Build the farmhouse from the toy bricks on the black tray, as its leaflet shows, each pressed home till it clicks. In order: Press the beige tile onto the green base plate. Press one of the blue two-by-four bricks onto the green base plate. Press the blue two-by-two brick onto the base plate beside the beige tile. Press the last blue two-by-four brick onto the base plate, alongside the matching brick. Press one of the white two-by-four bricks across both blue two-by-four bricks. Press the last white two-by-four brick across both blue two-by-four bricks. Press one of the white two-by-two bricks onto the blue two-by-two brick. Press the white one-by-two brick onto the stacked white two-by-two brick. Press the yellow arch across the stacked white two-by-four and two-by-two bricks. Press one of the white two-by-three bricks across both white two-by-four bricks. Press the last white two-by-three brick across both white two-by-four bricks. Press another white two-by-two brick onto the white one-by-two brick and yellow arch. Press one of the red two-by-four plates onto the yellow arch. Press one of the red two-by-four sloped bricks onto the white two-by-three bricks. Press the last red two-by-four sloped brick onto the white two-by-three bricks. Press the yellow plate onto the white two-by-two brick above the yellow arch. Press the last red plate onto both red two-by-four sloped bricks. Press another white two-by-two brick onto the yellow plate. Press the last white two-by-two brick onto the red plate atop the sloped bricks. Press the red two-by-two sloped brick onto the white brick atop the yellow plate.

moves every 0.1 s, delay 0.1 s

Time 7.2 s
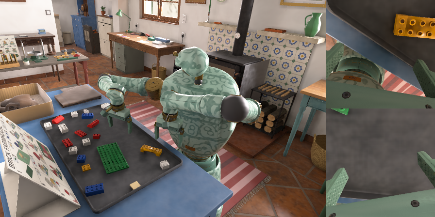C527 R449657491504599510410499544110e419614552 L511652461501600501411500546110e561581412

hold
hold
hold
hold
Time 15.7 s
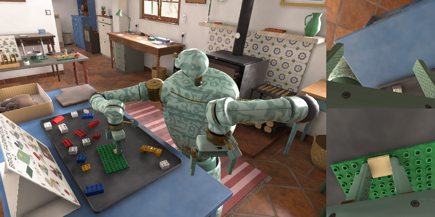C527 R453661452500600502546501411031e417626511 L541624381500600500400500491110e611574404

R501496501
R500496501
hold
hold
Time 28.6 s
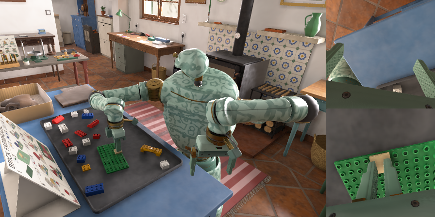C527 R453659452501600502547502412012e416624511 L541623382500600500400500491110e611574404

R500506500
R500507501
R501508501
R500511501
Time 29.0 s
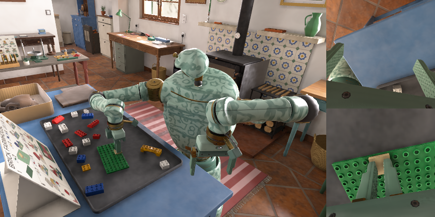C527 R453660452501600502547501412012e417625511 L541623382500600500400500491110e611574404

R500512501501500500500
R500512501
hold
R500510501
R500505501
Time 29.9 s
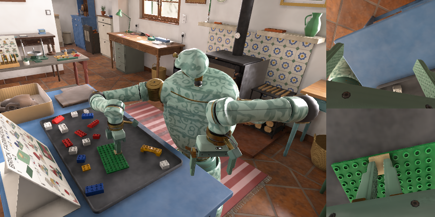C527 R453661452501600503547502412012e417625511 L541623382500600500400500491110e611574404

hold
R500501501
R500499501
R500495497
R498490489500501500500
R494489476500502500538
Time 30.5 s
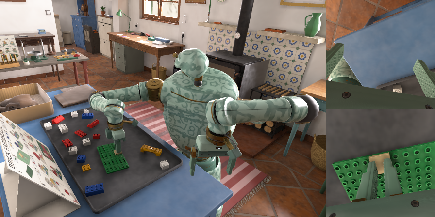C527 R453660452501600503547502412012e417624510 L541623382500600500400500491110e611574404

R490491460499504500500
R487493447499504500500
R486495439499504501500e518498451
R485497436498505501500e523501448
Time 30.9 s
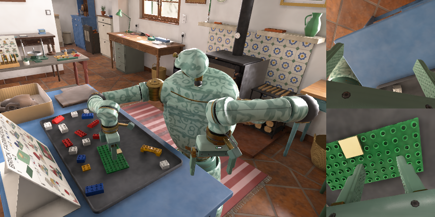C527 R450655436501600503543502410050e420622497 L541623382500600500400500491110e611574404

R485499435498505501500
R486502440498504501500
R488503449498504501500
R491506462498504501500
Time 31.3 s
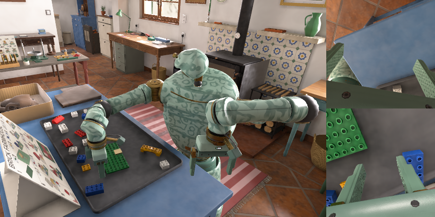C527 R445654408501600502537502407050e433622476 L541624381500600500400500491110e611574404

R494507476
R497507487
hold
hold
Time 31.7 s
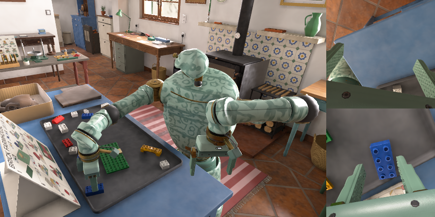C527 R443656396501600501533501406050e443622466 L541623381500600500400500491110e611574404

hold
R499505499
R499509497
R500512498
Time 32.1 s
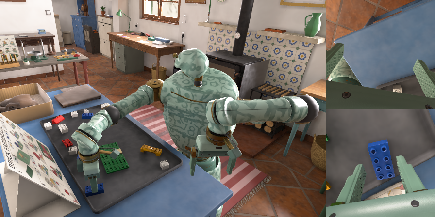C527 R442658396500600500533500406050e444623465 L541623382500600500400500491110e611574404

R500512500
R500510500
R500507500499500501460
R501503500499500500460
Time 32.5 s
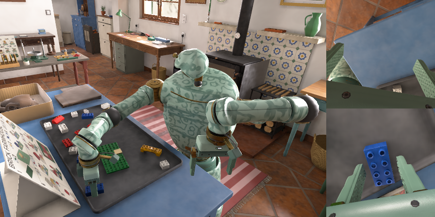C527 R442662395500600500533500406050e444625466 L541623381500600500400500491110e611574404

R500501501500500500460
R500501501500500500490
R501499500500500500490
R500493500500500500490
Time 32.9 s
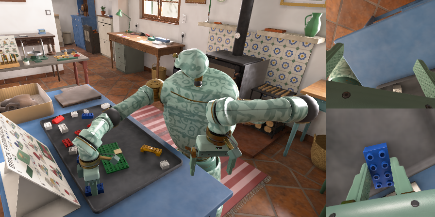C527 R442662395500600500533500406030e443626466 L541623381500600500400500491110e611574404

R500486501500501500500
R501485504500504500500
R502487508500509500500
R504490515500518500500
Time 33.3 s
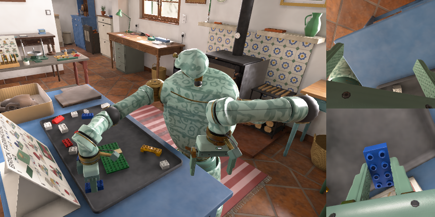C527 R443657396500600500531500405030e443623466 L541623381500600500400500491110e611574404

R506493521500526500500
R507495525500529499500
R508497528501530499500
R509499529501530499500
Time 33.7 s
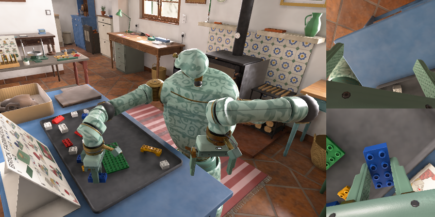C527 R444654404499600499498499400030e435620473 L541623381500600500400500491110e611574404

R508500529501530499500
R508501528501530499500
R508503528500530499500e487491523
R508504529500530499500e488492523
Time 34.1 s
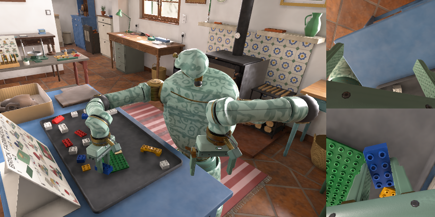C527 R447653416499600500455499411030e427616484 L541623381500600500400500491110e611574404

R508505528501530499500e489491523
R507505524501528499500
R505506519500524499500
R504506514500517500500
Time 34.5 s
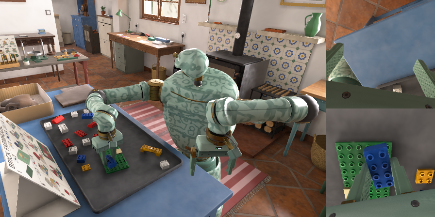C527 R450655427499600500421499438030e421614493 L541624381500600500400500491110e611574404

R502506509500511500500
R501504504
hold
hold
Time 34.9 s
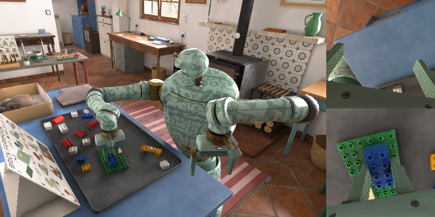C527 R450657431500600500411500453030e420613497 L541623381500600500400500491110e611574404

R501501501500500500500
hold
R499504502501500500500
R498506503
R498507502
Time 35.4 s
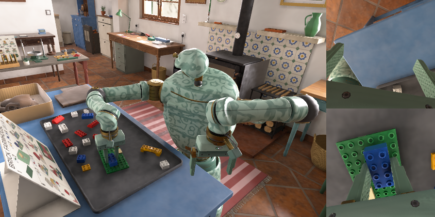C527 R450658432500600500411500454030e420614497 L541623381500600500400500491110e611574404

R499505501
R500505501
R501505501
R501508501
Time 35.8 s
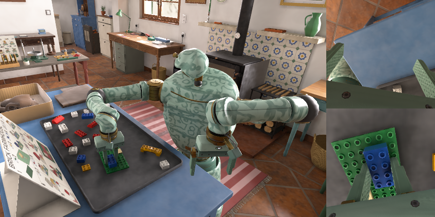C527 R450660432500600501411500454030e420615497 L541623381500600500400500491110e611574404

R500511501
R500515501501500500500
R500518501
R500516501
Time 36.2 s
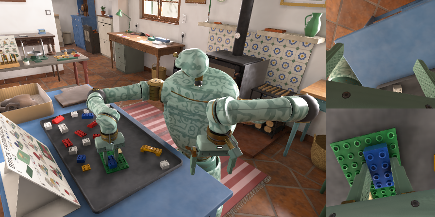C527 R450661432499600500411500454030e420616497 L542623382500600500400500491110e611574404

R500515501
R500509501
R500504501
R500502501
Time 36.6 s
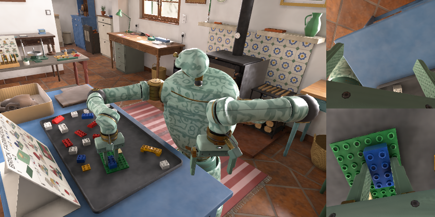C527 R450661432499600500411500454030e420616497 L542624382500600500400500491110e611574404

hold
hold
hold
R500502500501500500510
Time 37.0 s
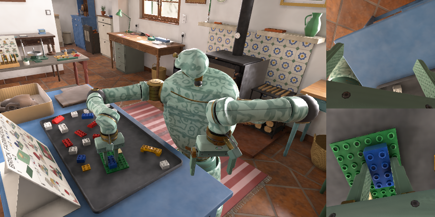C527 R450661432499600500411500454030e420615497 L541623382500600500400500491110e611574404

R500502501501500500508
hold
hold
R500500500
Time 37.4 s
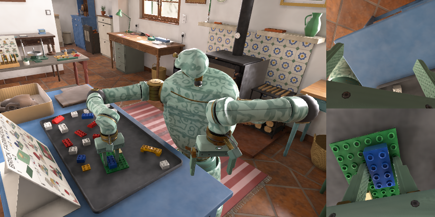C527 R450661432500600501411500454038e420615497 L541623381500600500400500491110e611574404

R501490500
R500480501
R495480502500502500500
R486485503500505500511
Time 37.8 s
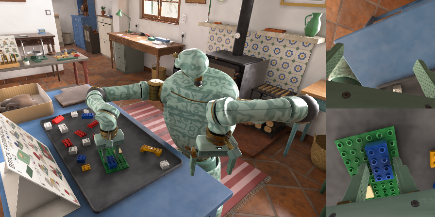C527 R450656432499600501411500454038e420613497 L541623381500600500400500491110e611574404

R473491505499509500500
R462496508499512500500
R454500510500514500500
R451503510500514500500
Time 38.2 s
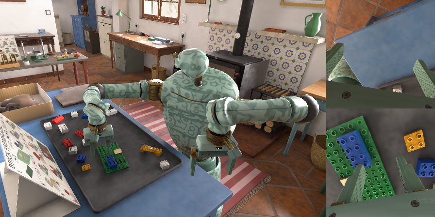C527 R434652435500600501405500470049e418610504 L541623382500600500400500491110e611574404

R455507509499513500500
R463509508499511500500
R475509505500508501500
R486509503500505501500
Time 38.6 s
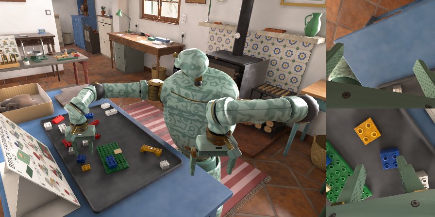C527 R419655437501600500401501485049e416611508 L541623382500600500400500491110e611574404

R494506502
R498503501
hold
hold
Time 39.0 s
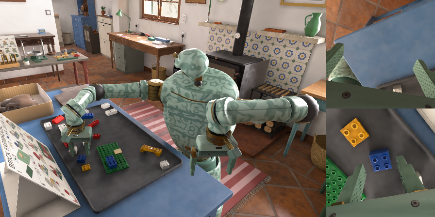C527 R416656437500600500401500488049e416613509 L541623382500600500400500491110e611574404

hold
hold
hold
R501501500
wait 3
R500504501
R500509501
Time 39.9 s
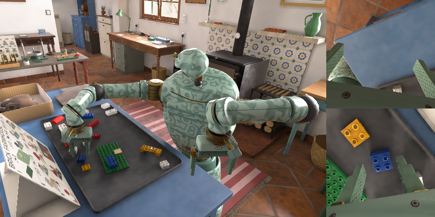C527 R416657437500600500401500487049e416613509 L541623381500600500400500491110e611574404

R500513501
R500513500
R500510500
R500506500
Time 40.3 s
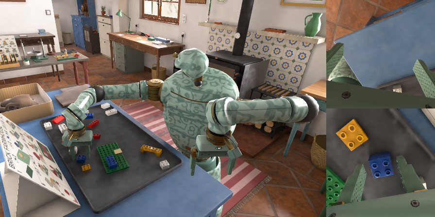C527 R416661437500600500401500487049e416615509 L541623381500600500400500491110e611574404

R500503501
hold
hold
R501501500500500500460
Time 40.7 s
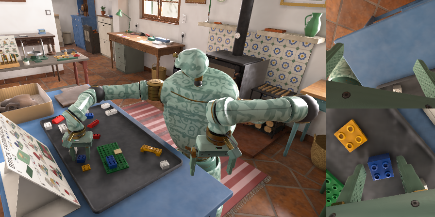C527 R416662437500600500401500487049e416615509 L541623382500600500400500491110e611574404

R501501500500500500460
R500501500500500500460
hold
R500500501
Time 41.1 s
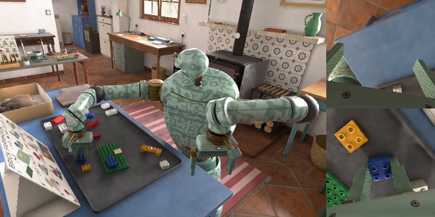C527 R416662437500600500401500487030e416616509 L541623381500600500400500491110e611574404

R501498501
R501496501
R505492504500498500500
R511488509500496500500
